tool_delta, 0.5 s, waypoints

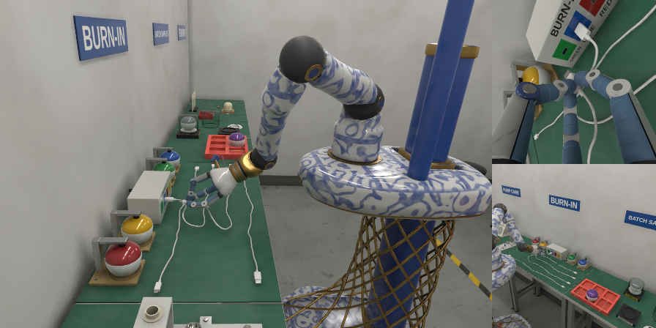R -145 468 870, -84 54 -9, 53 84 5, 5, tips 0 -5 142, 13 1 146, -13 1 146. Base. Camera 535, 1 37 93, 100 -4 0

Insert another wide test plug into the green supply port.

R506497536500511506495t500501500i483497492m517497491 B500501500
